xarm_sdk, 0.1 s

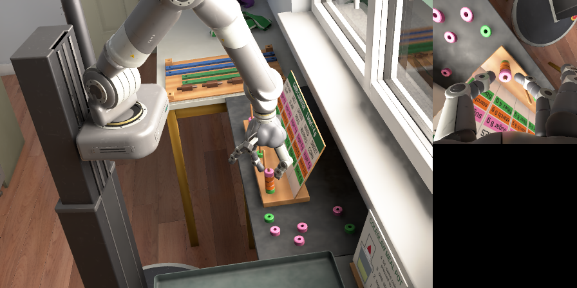R 453 38 110, 0 0 -100, -83 56 0, 39, tips 0 -32 176, 30 115 165, 0 30 178, -30 117 163. Camera 531 -1227 1083, -14 81 -56, 99 10 -11
arm.set_servo_cartesian([453.3, 38.2, 110.2, -180.0, 0.1, -124.3])
arm.set_gripper_position(218)
arm.move_thumb(0.0, -32.1, 176.0)
arm.move_index(30.3, 114.9, 164.7)
arm.move_middle(0.0, 30.2, 178.3)
arm.move_ring(-30.3, 117.3, 163.0)

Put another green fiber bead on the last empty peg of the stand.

arm.set_servo_cartesian([450.2, 31.7, 121.1, -180.0, 0.1, -124.3])
arm.set_gripper_position(222)
arm.move_thumb(0.0, -32.5, 175.9)
arm.move_index(30.3, 123.9, 157.7)
arm.move_middle(0.0, 31.2, 178.2)
arm.move_ring(-30.3, 124.3, 157.0)
